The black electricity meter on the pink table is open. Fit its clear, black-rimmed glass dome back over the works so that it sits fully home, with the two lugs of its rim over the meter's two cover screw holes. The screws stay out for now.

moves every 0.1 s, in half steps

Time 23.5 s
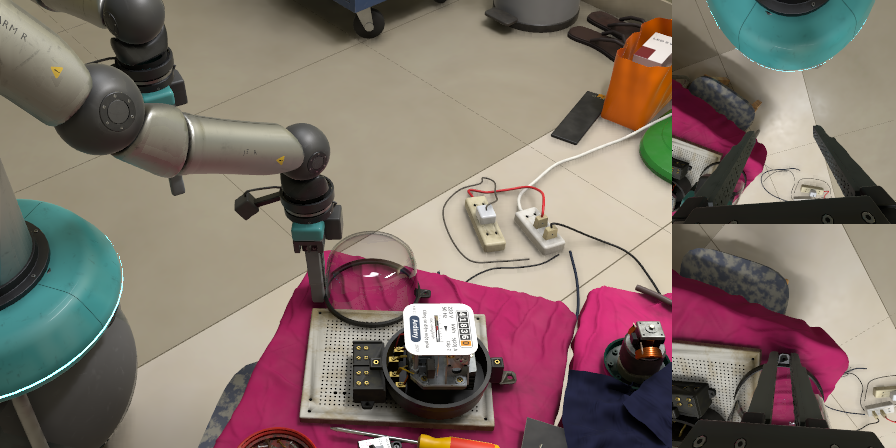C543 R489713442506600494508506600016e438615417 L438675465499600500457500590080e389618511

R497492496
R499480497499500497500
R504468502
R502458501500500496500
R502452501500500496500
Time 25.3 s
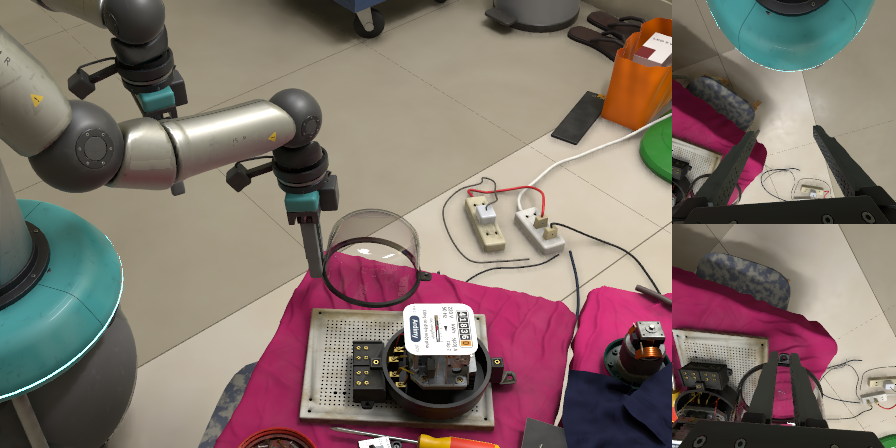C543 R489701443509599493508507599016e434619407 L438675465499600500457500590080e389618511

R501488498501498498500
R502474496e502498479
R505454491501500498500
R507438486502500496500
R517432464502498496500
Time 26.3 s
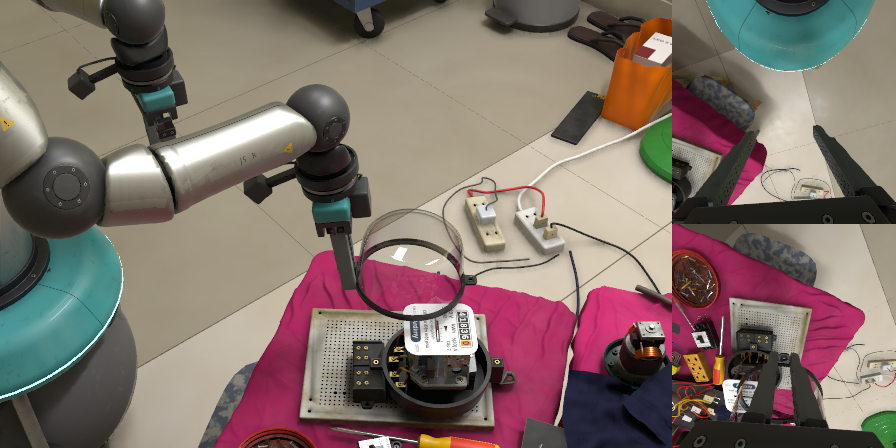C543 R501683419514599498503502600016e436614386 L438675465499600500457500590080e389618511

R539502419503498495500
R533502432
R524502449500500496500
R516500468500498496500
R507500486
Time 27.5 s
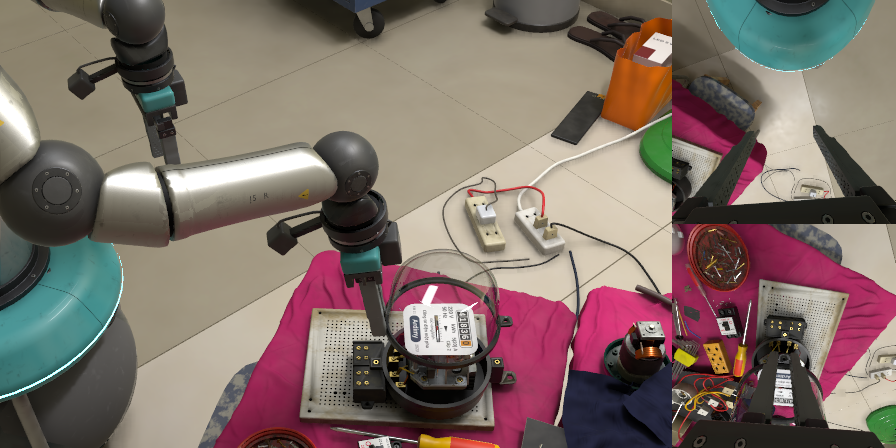C543 R508686404516599500502500600016e437611380 L438675465499600500457500590080e389618511

R496552503499502502500
R497568501500502504500
R498562499
R500544500499500502500
R502528501
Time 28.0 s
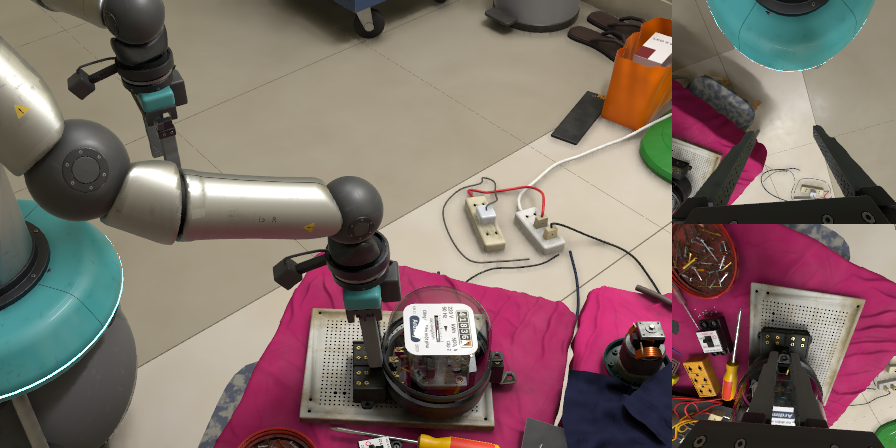C543 R507700405512599499502501600016e440612389 L438675465499600500457500590080e389618511

R502520501
R501512498501500498500
R500510500
hold
hold
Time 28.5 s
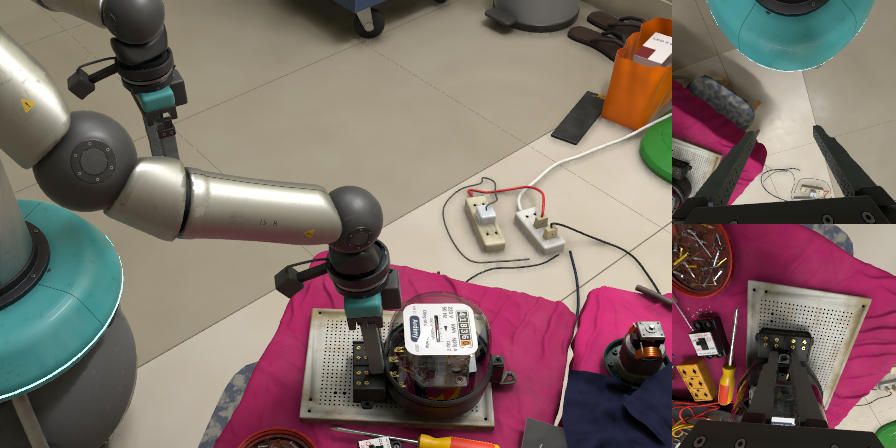C543 R508703404513599499502500600016e442612392 L438675465499600500457500590080e389618511

R500500500500500500500
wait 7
R500498500500500500510
R500500500
hold
hold
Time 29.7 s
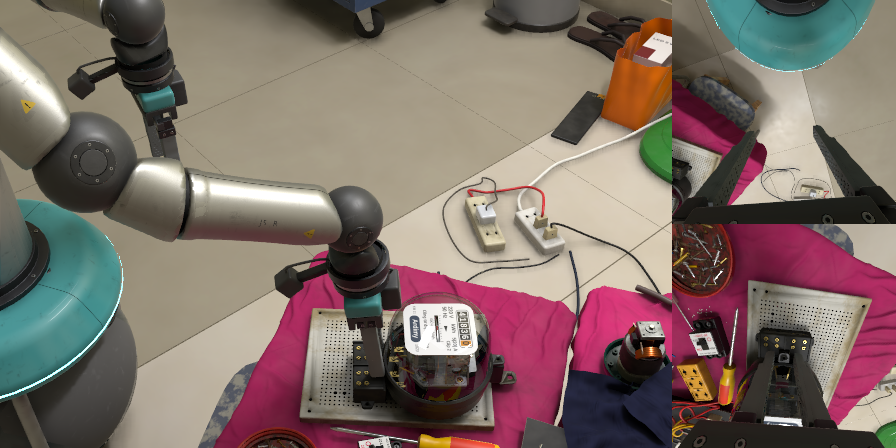C543 R508703404513599499502500600026e441612392 L438675465499600500457500590080e389618511

hold
R496486500
R491464500
R492436498499500497500
R500410500500500496500
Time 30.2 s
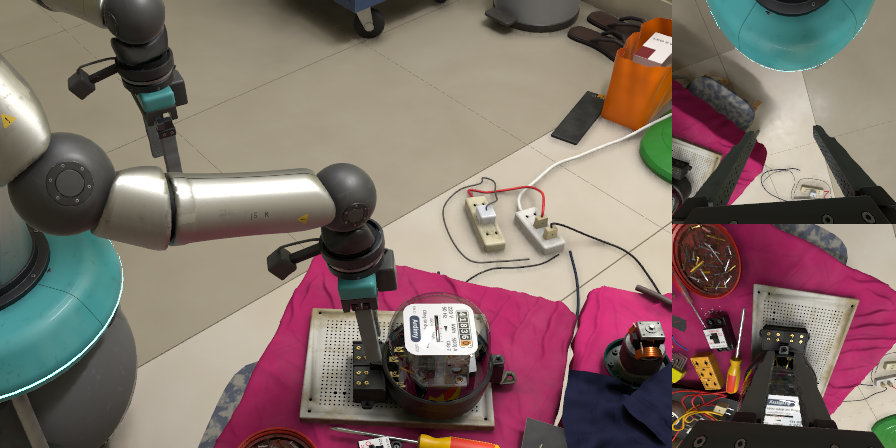C543 R506693404515599499502501600026e438613385 L438675465499600500457500590080e389618511

R521406499500500491500
R549420496499500488500
R574452496499500488500
R595484495499500488500
R578512497500500491500
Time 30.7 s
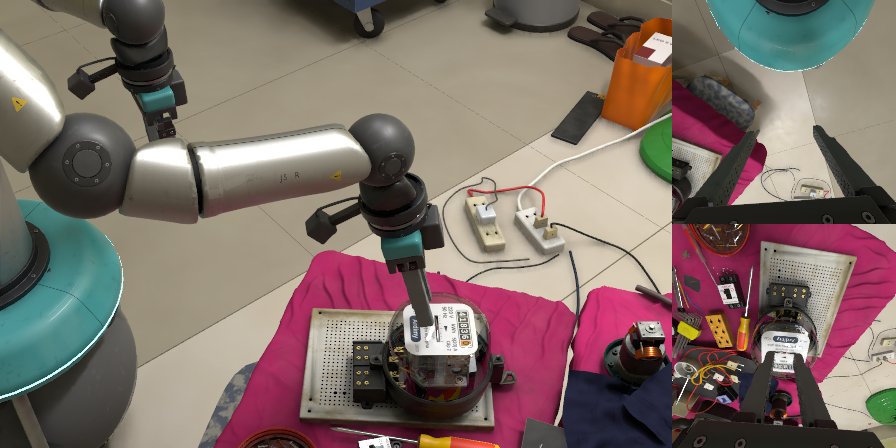C543 R524679404525597499503501600026e444607385 L438675465499600500457500590080e389618511

R543526500
R516528499
R506520501
R500514500
R497510501
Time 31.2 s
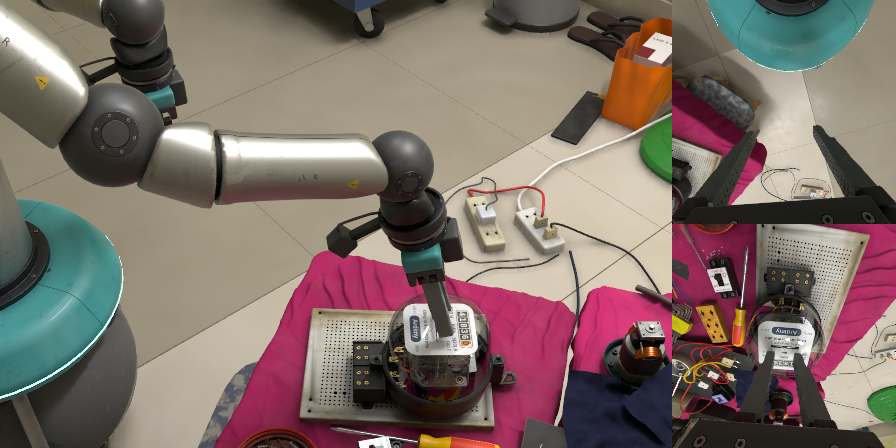C543 R527684404526597499503500600026e449605392 L438675465499600500457500590080e389618511

R496512500
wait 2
R497510501
R497508501
R498506499
R500504500
hold
R500500500
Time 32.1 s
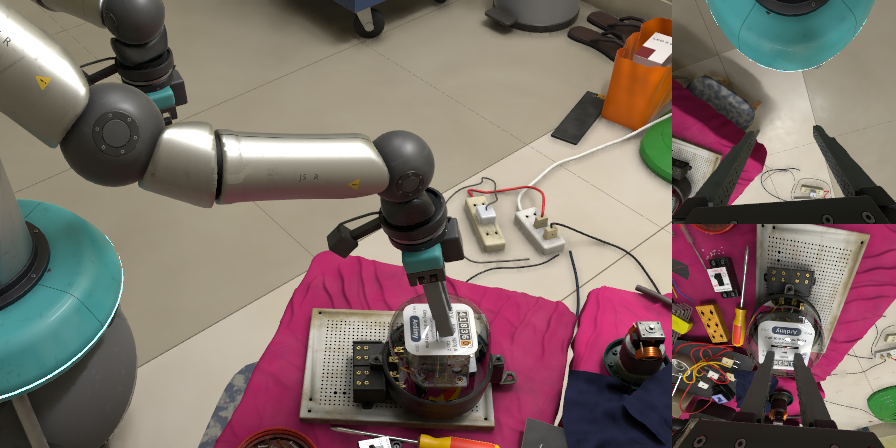C543 R527684404526597499503500600026e449605392 L438675465499600500457500590080e389618511

R498484499
R494464499500500500540
R478446500500500500540
R459436501500500500540
R441438501500500500540
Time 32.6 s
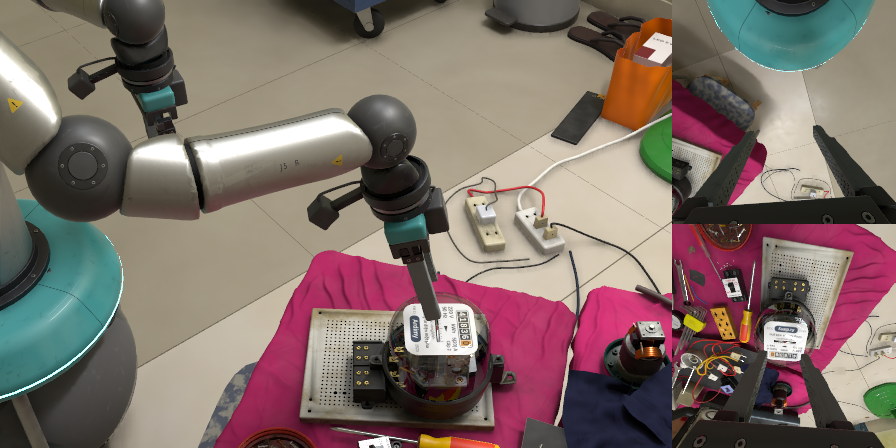C543 R521671404526597499502500600050e444607383 L438675465499600500457500590080e389618511

R434448502500500500535
R442462504
R458474503
R478488500
hold
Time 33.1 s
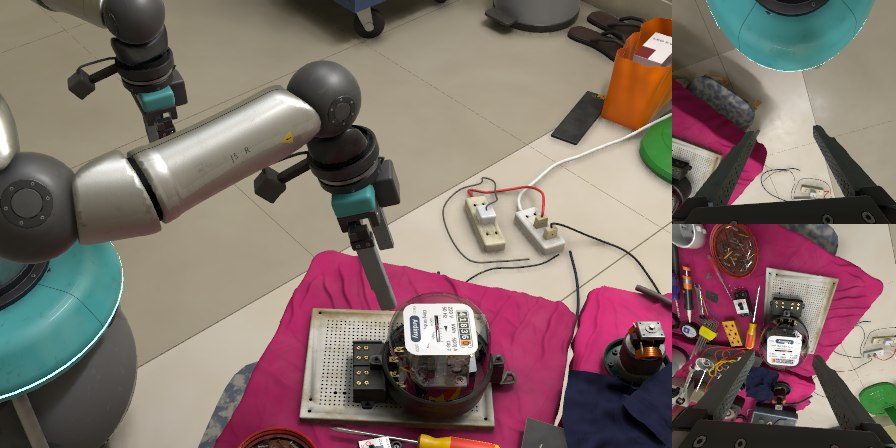C543 R510664404526596499502500600080e435608372 L438675465499600500457500590080e389618511

hold
R499500502
R499500502
hold
hold
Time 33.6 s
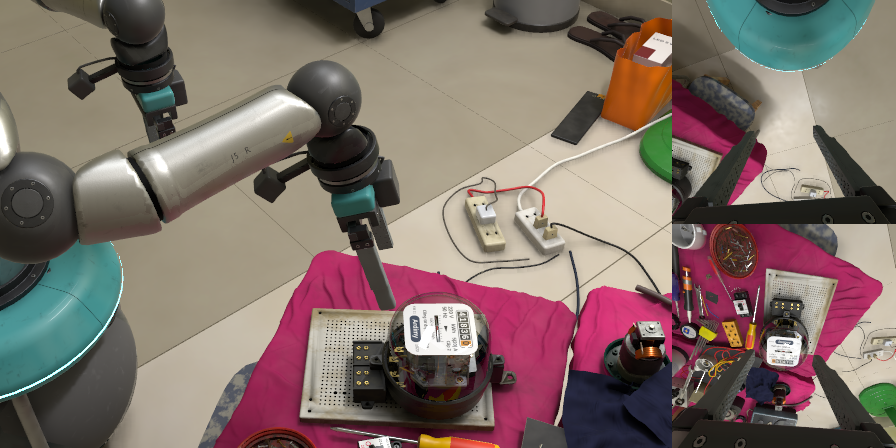C543 R510664404526597499502500600080e435608372 L438675465499600500457500590080e389618511

hold
hold
hold
hold
hold
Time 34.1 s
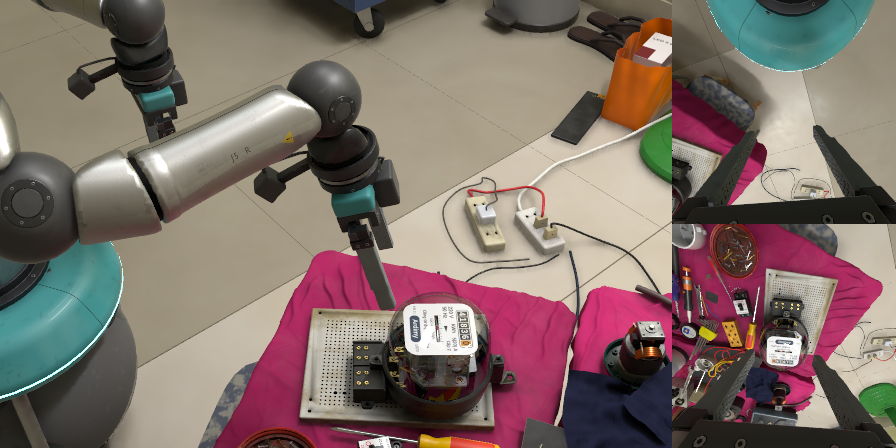C543 R510664404526597499502500600080e435608372 L438675465499600500457500590080e389618511

done
